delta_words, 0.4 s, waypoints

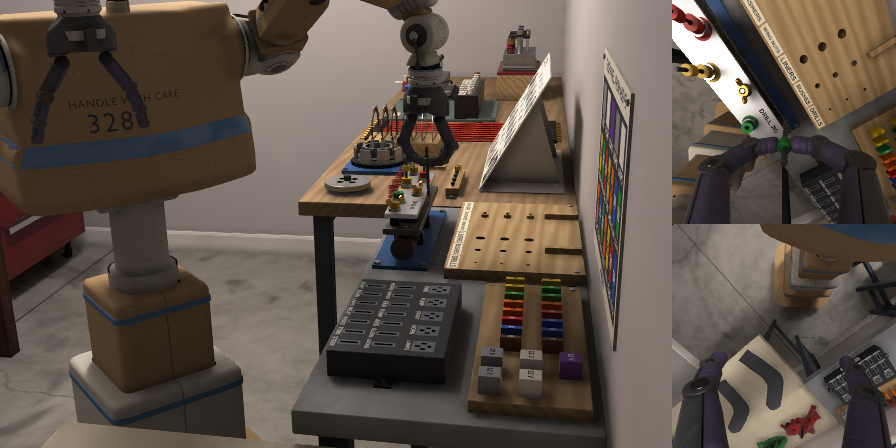R -341 227 1161, 0 100 0, 82 0 57, 126, tips 0 -74 146, 0 74 147. L 149 390 1502, 1 100 -1, 73 -1 -68, 8, tips 0 14 129, 0 -11 130. Base. Camera 1403, -1 31 95, 100 3 0

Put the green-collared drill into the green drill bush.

R right 1 tipaway 0t500500500i500500500 L left 50 up 13 away 32 tipaway 1 tipleft 1 close 8t500494497i500511494 B500500500
